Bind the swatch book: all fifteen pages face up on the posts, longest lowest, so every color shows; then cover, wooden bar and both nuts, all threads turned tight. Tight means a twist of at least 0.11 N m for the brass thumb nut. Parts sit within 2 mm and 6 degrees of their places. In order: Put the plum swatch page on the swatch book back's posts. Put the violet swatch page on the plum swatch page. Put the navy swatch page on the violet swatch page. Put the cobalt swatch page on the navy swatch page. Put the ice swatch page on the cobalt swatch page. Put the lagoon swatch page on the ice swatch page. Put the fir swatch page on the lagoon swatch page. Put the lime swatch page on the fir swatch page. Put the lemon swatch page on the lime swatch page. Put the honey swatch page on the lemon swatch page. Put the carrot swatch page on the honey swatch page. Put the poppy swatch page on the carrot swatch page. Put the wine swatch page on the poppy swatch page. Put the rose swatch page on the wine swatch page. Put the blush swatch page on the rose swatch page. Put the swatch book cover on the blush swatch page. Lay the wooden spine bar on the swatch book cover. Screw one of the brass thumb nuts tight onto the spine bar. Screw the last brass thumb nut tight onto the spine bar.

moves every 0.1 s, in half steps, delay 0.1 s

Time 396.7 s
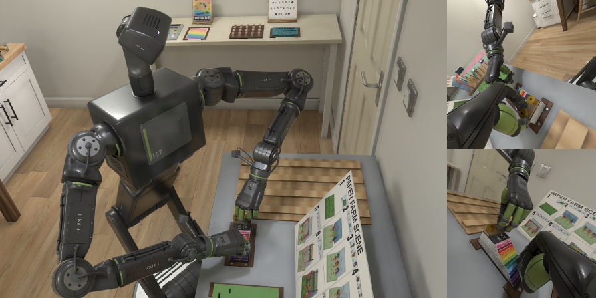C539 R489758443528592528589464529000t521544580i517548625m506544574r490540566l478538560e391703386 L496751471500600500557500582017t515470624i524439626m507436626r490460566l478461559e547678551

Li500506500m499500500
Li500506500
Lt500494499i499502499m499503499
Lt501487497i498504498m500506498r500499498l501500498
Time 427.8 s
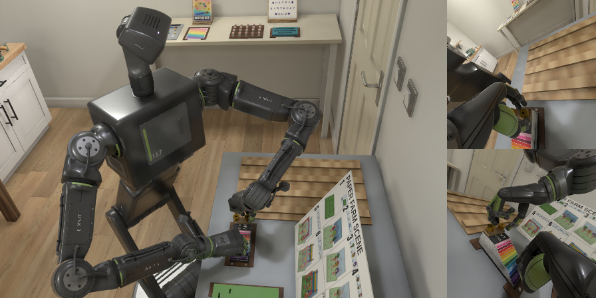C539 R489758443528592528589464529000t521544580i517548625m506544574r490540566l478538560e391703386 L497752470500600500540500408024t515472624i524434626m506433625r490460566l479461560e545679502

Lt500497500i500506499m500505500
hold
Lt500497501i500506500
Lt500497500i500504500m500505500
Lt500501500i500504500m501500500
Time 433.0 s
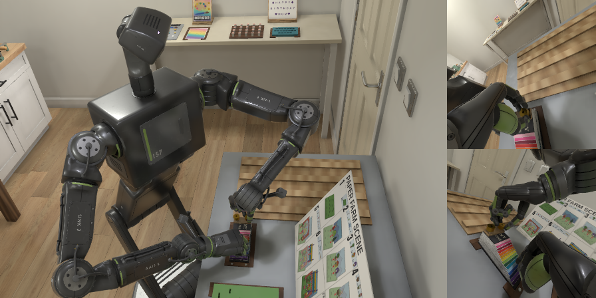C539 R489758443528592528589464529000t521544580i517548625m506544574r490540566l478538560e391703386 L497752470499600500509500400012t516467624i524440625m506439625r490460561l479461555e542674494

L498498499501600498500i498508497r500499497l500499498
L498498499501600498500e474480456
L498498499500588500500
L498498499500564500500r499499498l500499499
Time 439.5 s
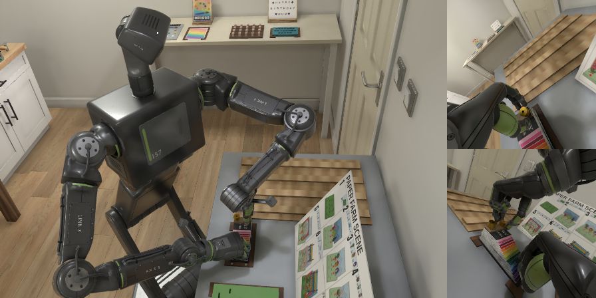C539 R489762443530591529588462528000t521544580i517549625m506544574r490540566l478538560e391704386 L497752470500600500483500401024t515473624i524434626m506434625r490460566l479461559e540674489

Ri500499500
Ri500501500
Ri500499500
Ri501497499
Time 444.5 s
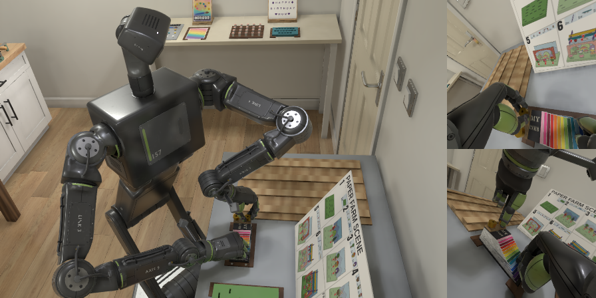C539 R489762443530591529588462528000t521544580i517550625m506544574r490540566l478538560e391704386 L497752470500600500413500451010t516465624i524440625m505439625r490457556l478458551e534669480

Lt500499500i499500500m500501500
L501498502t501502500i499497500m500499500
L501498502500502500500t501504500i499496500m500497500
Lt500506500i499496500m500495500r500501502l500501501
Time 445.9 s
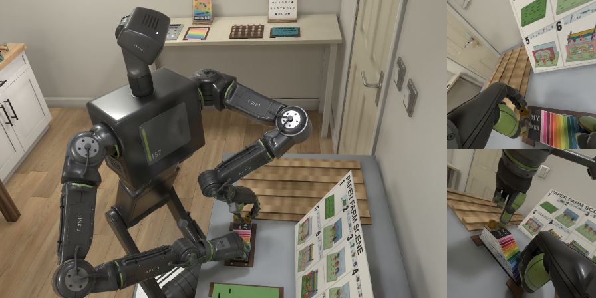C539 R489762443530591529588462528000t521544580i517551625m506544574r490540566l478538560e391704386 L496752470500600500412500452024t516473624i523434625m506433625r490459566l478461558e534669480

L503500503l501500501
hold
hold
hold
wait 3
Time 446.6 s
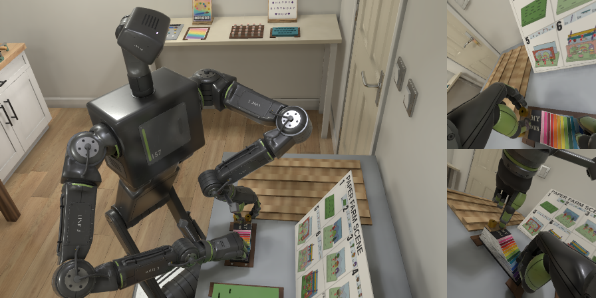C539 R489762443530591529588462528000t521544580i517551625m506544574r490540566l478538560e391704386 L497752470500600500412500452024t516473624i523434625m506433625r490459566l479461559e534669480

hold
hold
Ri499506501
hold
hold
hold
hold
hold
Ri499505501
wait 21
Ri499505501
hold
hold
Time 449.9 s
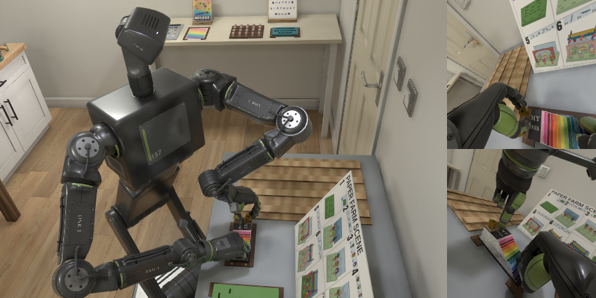C539 R489762443530591529588462528000t521544580i517551625m506544574r490540566l478538560e391704386 L497752470500600500412500452024t516473624i523434625m506433625r490459566l479461559e534669480

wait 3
Ri499504501
R499516502 L501498504t499509500i500491500m500492500
R498506501499500502500 L501490504t499510500i500489500m500490500
R499496498500500500500 L501480502
R499490498i499504500 L501462502
R500484500i500501500 L499446502
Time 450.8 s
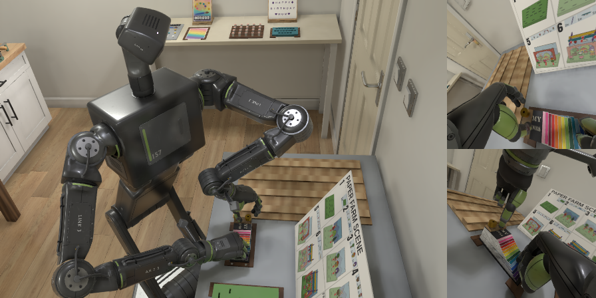C539 R489762443530591529588462528000t521544580i517552626m506544574r490540566l478538560e391704386 L497750471500600500412500452043t515482624i523424625m506424625r490459566l479461559e535668481

R499482502i500498499 L497434503
R498478499498502501500i500498499 L499434502e501438504
R497454484494504508500 L499448502e496436499
R495432462492508515500 L499468502e493452498
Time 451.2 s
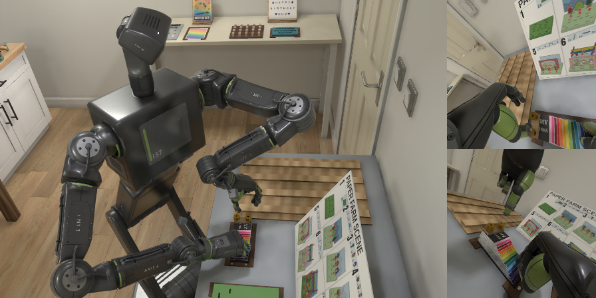C539 R489758442530591528588463528000t521544580i517547624m506544574r490540566l478538560e390703385 L497737471500600500412500452045t515483624i523423625m506423625r490459566l479461559e536657482

R493430431491512517500i500502501 L501486502
R493438410491516517500
R492436404491520517500
R486430408491522517500 L499498502
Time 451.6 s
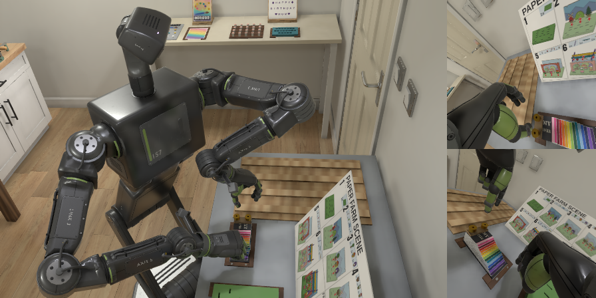C539 R487744428521596520594475522000t521544580i517547624m506544574r490540566l478538560e389688379 L497733471500600500412500452045t515483624i523423625m506423625r490459566l479461559e535651481

R479422412491522517500
R475418418490524516500 L499498502
R469414426492524515500
R464412431493526512500
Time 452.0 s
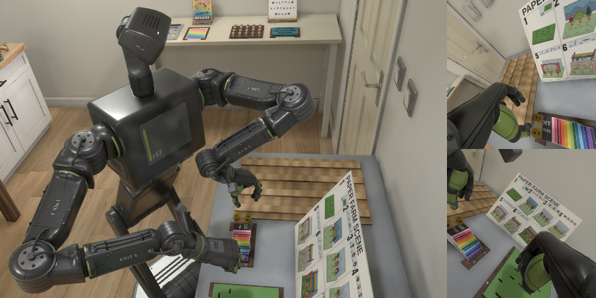C539 R483728408512599511599488506000t521544580i517548625m506544574r490540566l478538560e382673376 L497733471500600500412500452045t515483624i523423625m506423625r490459566l479461559e535651481

R458408438493526512500e459446504
R458416450493524511500e464454505
R473448475495516506500e481474506
R493484496
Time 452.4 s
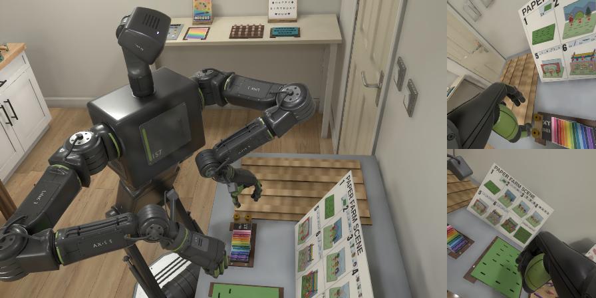C539 R474709394505600505599496487000t521544580i517548625m506544574r490540566l478538560e373662377 L497733471500600500412500452045t515483624i523423625m506423625r490459566l479461559e535651481

hold
hold
hold
R499498502
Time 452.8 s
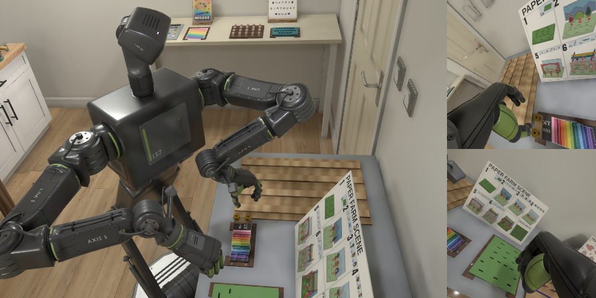C539 R473707393504600504599497484000t521544580i517548625m506544574r490540566l478538560e372661377 L497733471500600500412500452045t515483624i523423625m506423625r490459566l479461559e535651481

R499498504
R500498508 L499498502
L499498502
hold
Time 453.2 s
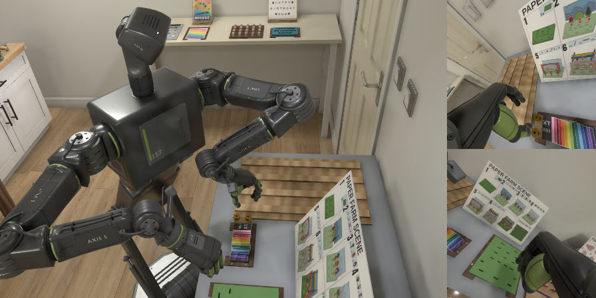C539 R473707393504600504599497485000t521544580i517548625m506544574r490540566l478538560e372661377 L497733471500600500412500452045t515483624i523423625m506423625r490459566l479461559e535651481

hold
hold
hold
hold
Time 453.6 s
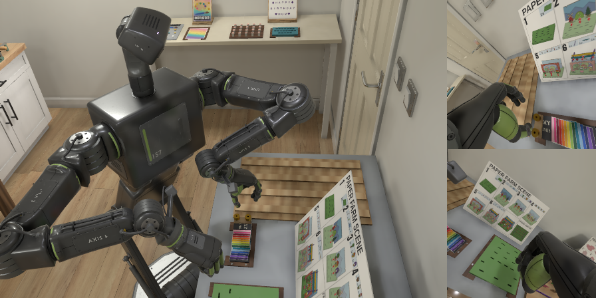C539 R473707393504600504599497485000t521544580i517548625m506544574r490540566l478538560e372661377 L497733471500600500412500452045t515483624i523423625m506423625r490459566l479461559e534651481

hold
hold
hold
hold
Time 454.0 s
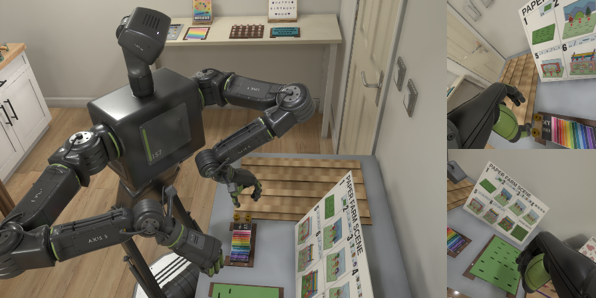C539 R473707393504600504599497485000t521544580i517548625m506544574r490540566l478538560e372661377 L497733471500600500412500452045t515483624i523423625m506423625r490459566l479461559e534651481

done
